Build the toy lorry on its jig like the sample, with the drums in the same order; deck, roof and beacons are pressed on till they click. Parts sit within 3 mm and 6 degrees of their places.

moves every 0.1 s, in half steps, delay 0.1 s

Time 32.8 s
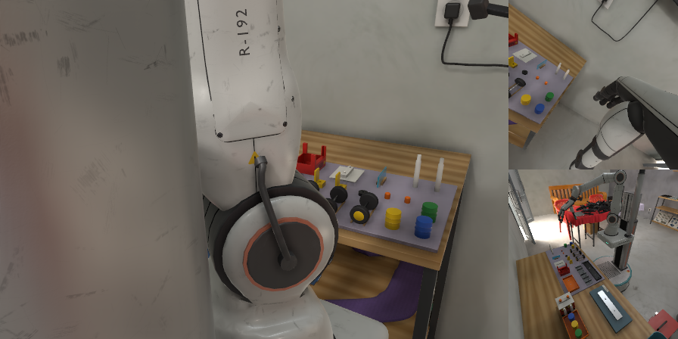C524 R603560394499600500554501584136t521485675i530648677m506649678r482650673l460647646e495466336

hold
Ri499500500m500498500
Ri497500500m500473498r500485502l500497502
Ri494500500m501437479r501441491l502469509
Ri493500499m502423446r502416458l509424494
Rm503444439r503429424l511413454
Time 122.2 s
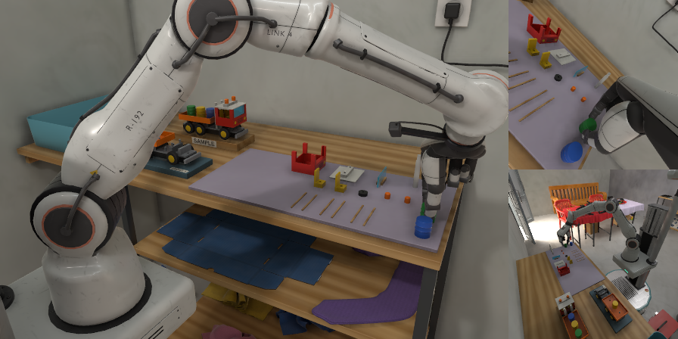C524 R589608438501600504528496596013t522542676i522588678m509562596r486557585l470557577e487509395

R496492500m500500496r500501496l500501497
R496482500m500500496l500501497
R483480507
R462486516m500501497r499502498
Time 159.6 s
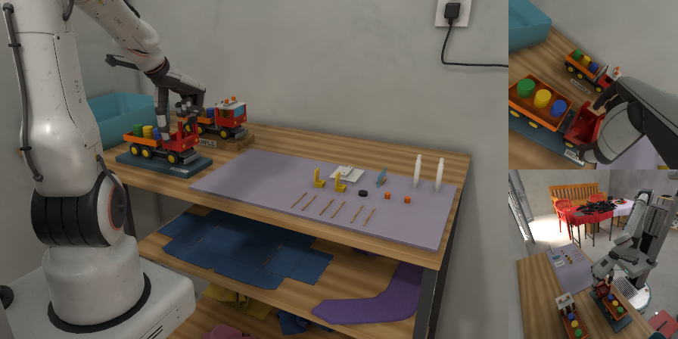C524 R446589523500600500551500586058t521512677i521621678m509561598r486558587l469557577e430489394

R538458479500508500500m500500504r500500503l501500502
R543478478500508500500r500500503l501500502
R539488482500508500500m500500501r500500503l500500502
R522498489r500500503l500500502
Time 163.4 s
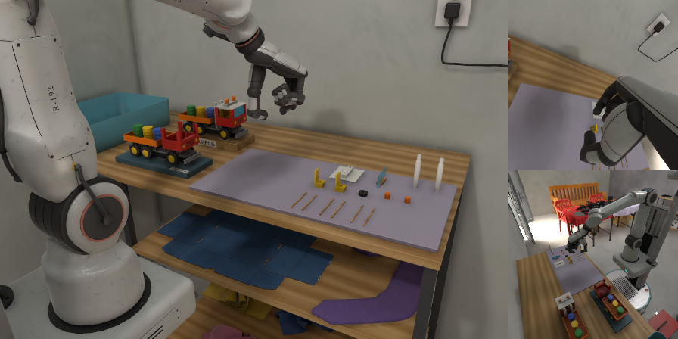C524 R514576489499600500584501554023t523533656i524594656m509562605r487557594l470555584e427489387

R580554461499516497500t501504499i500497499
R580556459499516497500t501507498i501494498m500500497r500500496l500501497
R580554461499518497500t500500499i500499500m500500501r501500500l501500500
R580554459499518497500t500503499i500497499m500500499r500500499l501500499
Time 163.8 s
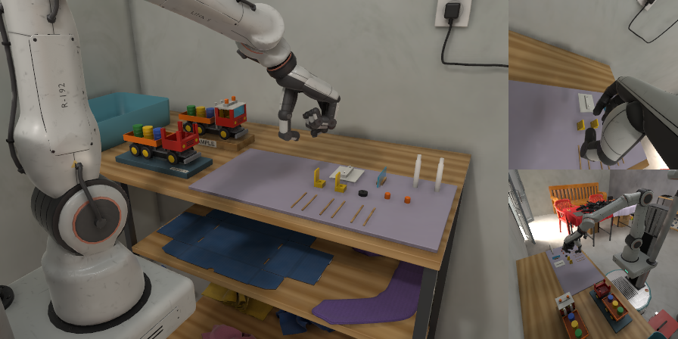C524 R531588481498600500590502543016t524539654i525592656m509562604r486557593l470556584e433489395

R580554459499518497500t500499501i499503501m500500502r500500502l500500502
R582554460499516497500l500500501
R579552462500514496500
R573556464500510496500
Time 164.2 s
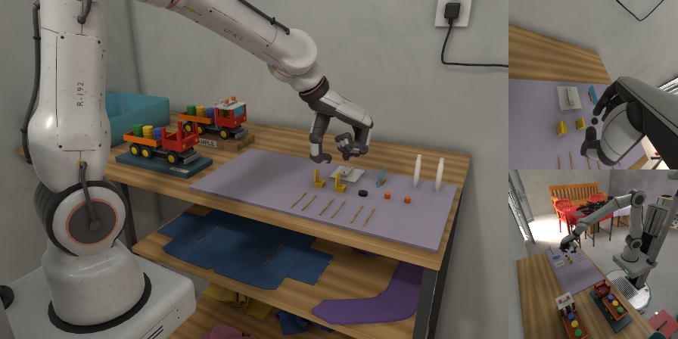C524 R549599472498600500595502531016t524540654i524592656m509562605r486557593l470556584e444491402

R564556468499508497500
R540546480
R518534491
R505518496500502496500
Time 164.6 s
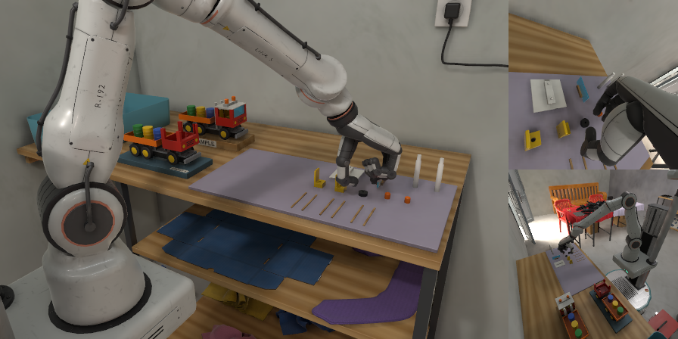C524 R562611465498600500597502525016t524540654i524593656m509562605r486557594l470556584e456494407

hold
hold
hold
hold
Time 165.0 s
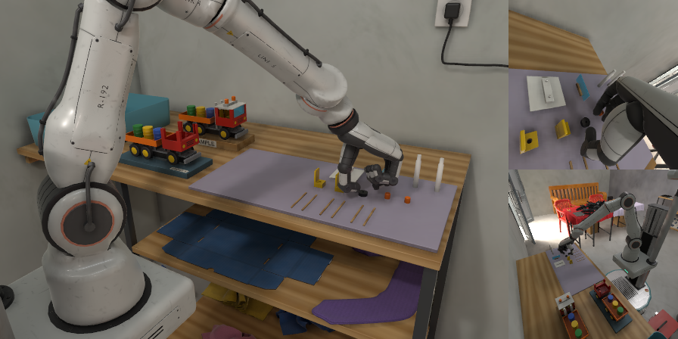C524 R563614465499600500597501524016t524540654i524593656m509562605r486557594l470556584e457495407

hold
hold
R497498501
hold
hold
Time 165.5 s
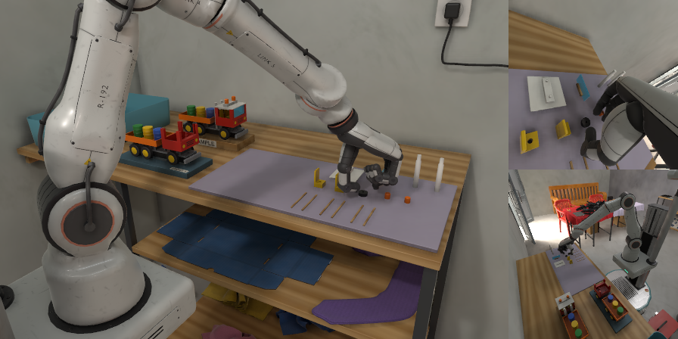C524 R563614465499600500597501524016t524540654i524593656m509562605r486557594l470556584e457494407

hold
R497504505
R494510511499500502500
R495516509
R498518504
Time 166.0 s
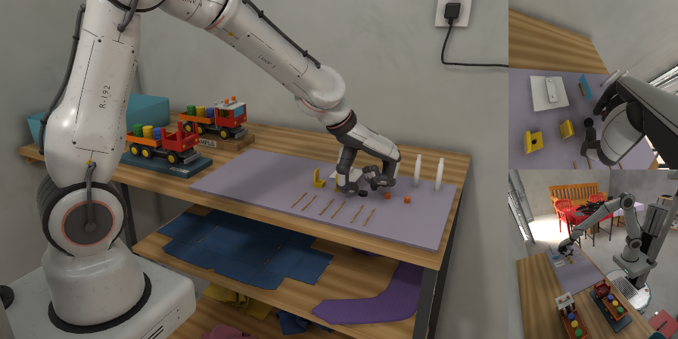C524 R562615467499600499597502524016t524540654i524593656m509562605r486557594l470556584e457495408

R498512499
hold
R498498499
hold
hold
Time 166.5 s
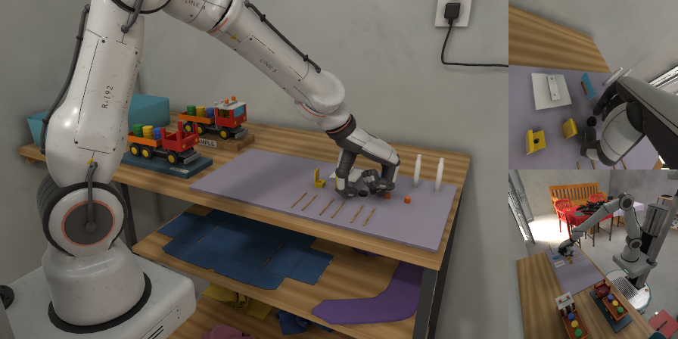C524 R562618467499600499597502524016t524540654i524593656m509562605r486557594l470556584e459495409

hold
R498500499
R498502499
Rt500503500i500497500
R498502499t500506500i500495500
Rt500505500
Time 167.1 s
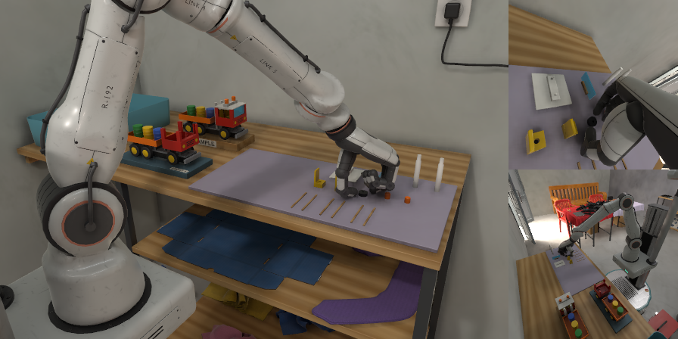C524 R562618467499600499597501524016t524540654i524593656m509562605r486557594l470556584e459495409

Ri501495500
Rt500501500i501495500
Rt500501500
Rt500502500i500496500
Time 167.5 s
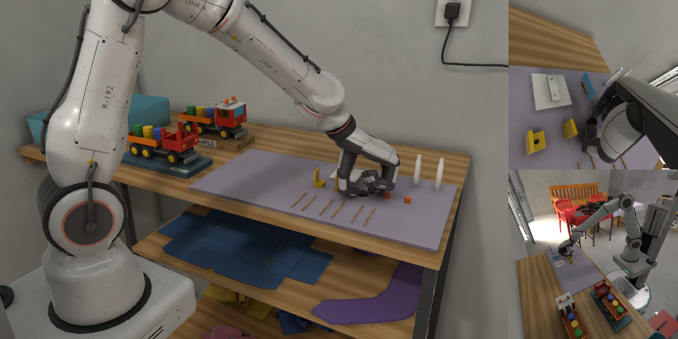C524 R562618467499600499597501524008t524545654i525588656m509562605r486557594l470556584e459496409

Rt500503500i500496500
Rt500499500i499500500
Rt500501499i500498499m500500498r500500498l500500498
Rt500502498m500499495r500500496l501500496
Rt501504499i501496499r500500496
Rm500500495r500500496l501501496
Rm500500495r500500496l501501496
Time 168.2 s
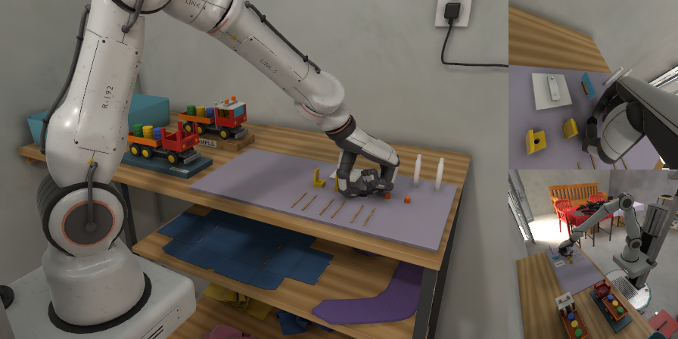C524 R562618467499600499597501524005t524547654i525586656m509561601r486557590l470556581e459496409

Rt500503499r500500496
R498498499m500500496r500501496l500501497
R498494499m500501496r499501496l500501497
R498492499
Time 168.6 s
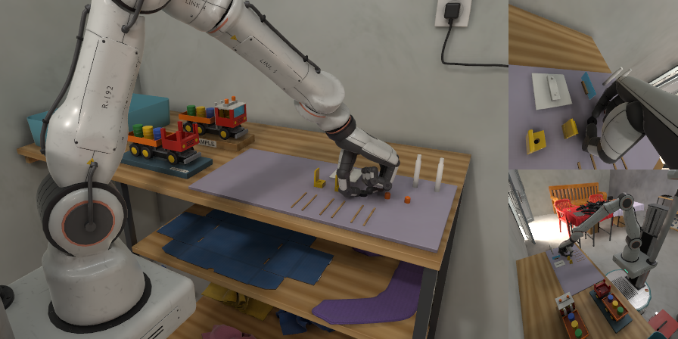C524 R562618467499600499597501524005t525547654i526585656m509561596r486557586l470557577e459496409

R500488500i500496499m500501497r499502498l500501498
R501484498
R501484498
R500486500m500501500r500502499
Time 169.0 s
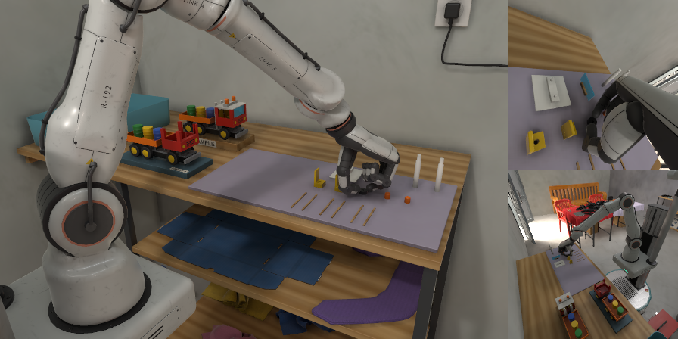C524 R562616467499600499597501524005t524547654i525585657m509562592r486559582l469558574e458495408

hold
R498496499
hold
hold
R498482499
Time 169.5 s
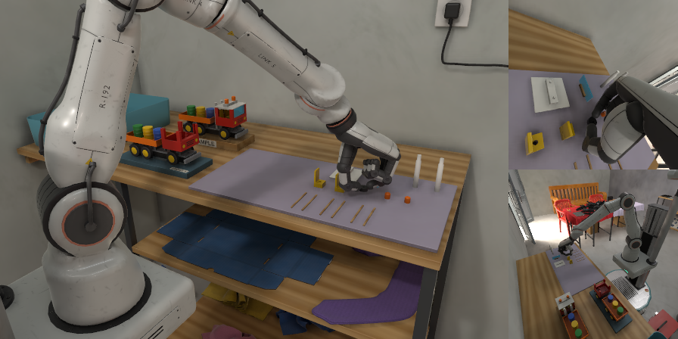C524 R562614467499600499597502524006t524547654i525585657m509563592r486560582l469559574e457495408

R496464500
R479450505
R455452512500504500500
R429462524498510499500
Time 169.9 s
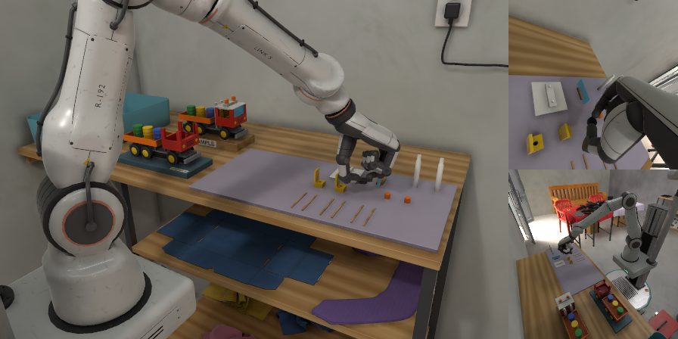C524 R561608467499600500597501524006t524547654i525585657m509563592r486560582l469559574e453493406

R406474532498514499500t500503499i500498499
R398488535500518500500t500502500i500498500
R398496535500520500500t500503501i500497501m500499514r500497512l501497511
R434500522t500503502
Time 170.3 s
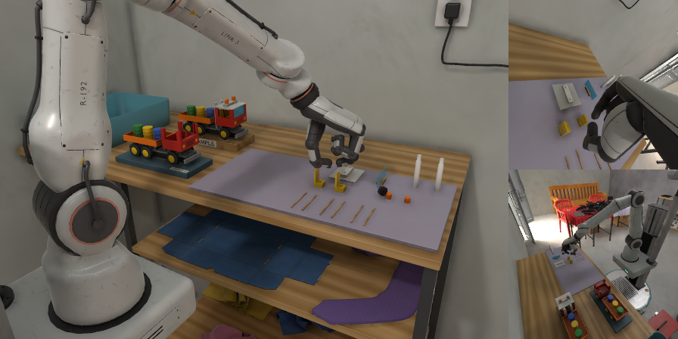C524 R543602474501600499599499514000t525551653i526581655m509563592r486560582l469559574e442490402

Rt500503501i501496501
Rt500504500i501496500
R501498498500500500500t500504500i501495500
R498498499t500504500i500497500
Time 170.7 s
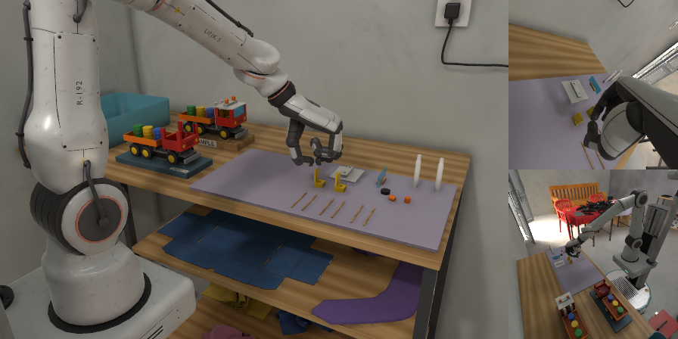C524 R534602476501600499600499509000t525554655i527577657m509562605r486558593l470555585e439490401

R498498499t500499500i499503500
R506494497500502500500t500493500i499509500
R516488495500504500500t500486502i498514500
R534490491500512500500t500485500i498515500
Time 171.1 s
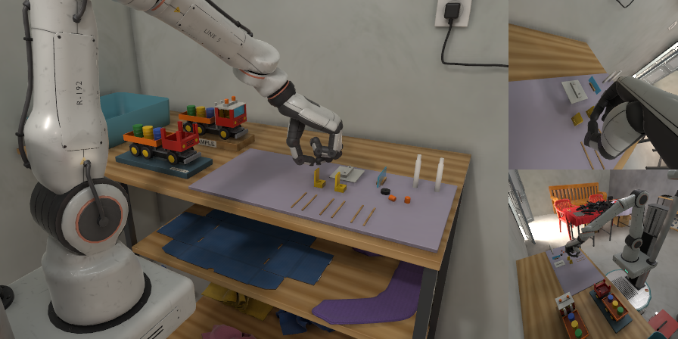C524 R535601476502600499600499508000t525554655i526579657m509562606r486558593l470555585e439490401

R555500486502522501500
R567510484502530501500
R568516482500532500500
R571518481498532499500
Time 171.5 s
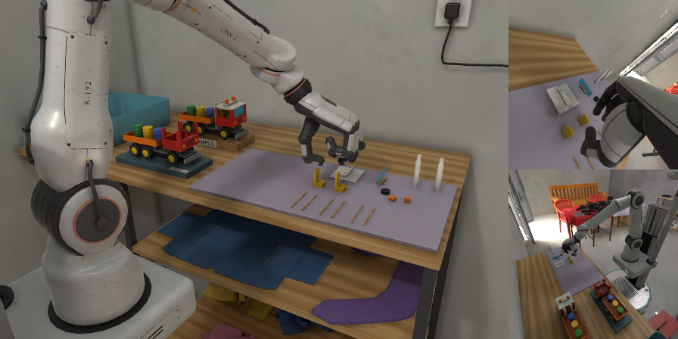C524 R545601474500600500600500494017t525540655i524593657m509562606r486558593l470555585e445491406

R570518483500532500500
R567518484500534500500
R566520483498534499500
R566524483499532497500
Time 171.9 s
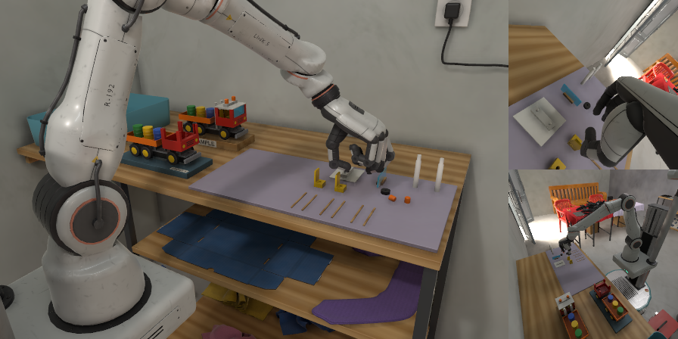C524 R561605470499600500595501469017t525539655i524594657m509562606r486558593l470555585e457496415

R563528483499528497500
R546528486501520498500
R524528492501510498500
R508518497
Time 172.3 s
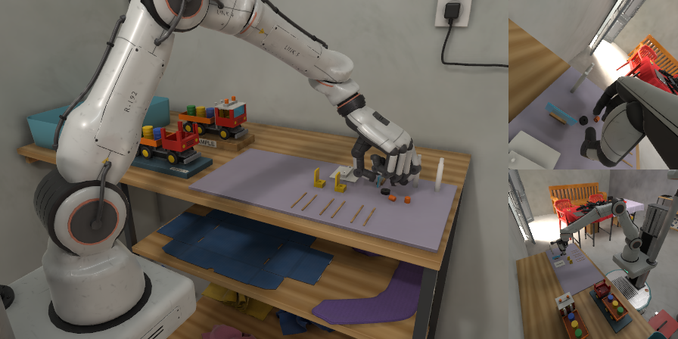C524 R574611467498600499587501450017t525539655i524594657m509562606r486558593l470555585e469503421

hold
R498498499498500499500
hold
hold
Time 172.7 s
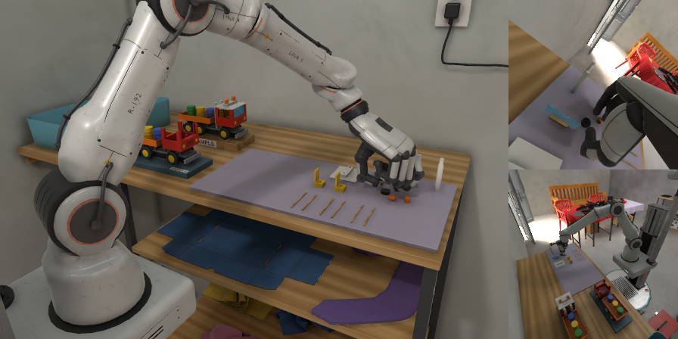C524 R575614467499600499586500449017t525539655i524594657m509562606r486558593l470555585e470505422

R502504505
R502510513
R502516510502500501500
R499516502
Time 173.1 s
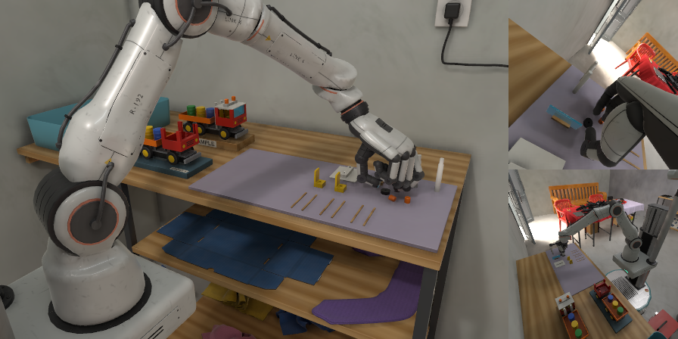C524 R575615468499600499586500449017t525539655i524594657m509562606r486558593l470555585e471506424

R499510497
hold
R498498499
hold
